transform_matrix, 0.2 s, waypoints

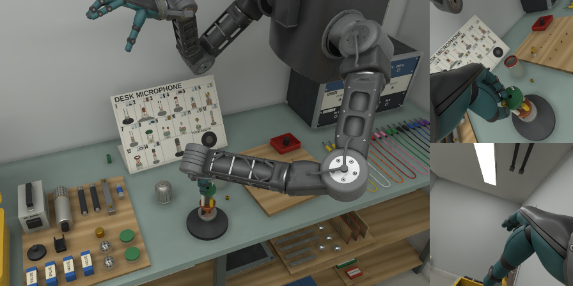R 582 -62 629, 76 31 -57, 61 -7 79, 96, tips 15 -12 123, 21 106 124, 4 106 125, -13 107 122. L 414 123 186, 0 1 -100, 39 92 1, 18, tips 15 -31 125, 24 -64 126, 6 -63 125, -10 -40 65. Base. Camera 734 885 1009, -33 -71 -62, -91 41 2
right matrix: -0.201 0.614 0.763 0.582 0.950 -0.068 0.305 -0.062 0.240 0.786 -0.569 0.629; gripper: 0.096; thumb: 0.015 -0.012 0.123; index: 0.021 0.106 0.124; middle: 0.004 0.106 0.125; ring: -0.013 0.107 0.122
left matrix: -0.922 0.387 -0.004 0.414 0.387 0.922 0.010 0.123 0.008 0.008 -1.000 0.186; gripper: 0.018; thumb: 0.015 -0.031 0.125; index: 0.024 -0.064 0.126; middle: 0.006 -0.063 0.125; ring: -0.010 -0.040 0.065
base: 0.000 0.000 0.000

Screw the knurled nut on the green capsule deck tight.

right matrix: -0.201 0.614 0.764 0.583 0.950 -0.069 0.305 -0.062 0.239 0.787 -0.569 0.629
left matrix: -0.997 -0.073 -0.002 0.413 -0.073 0.997 0.003 0.122 0.001 0.003 -1.000 0.185; gripper: 0.017; middle: 0.006 -0.063 0.126; ring: -0.010 -0.040 0.066
